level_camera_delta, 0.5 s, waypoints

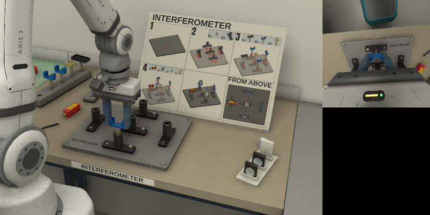R -103 573 918, 0 100 1, -95 0 32, 40. Base. Camera 670, 1 50 87, 100 -1 0

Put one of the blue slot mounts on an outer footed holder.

R500502500500500500511 B500500500
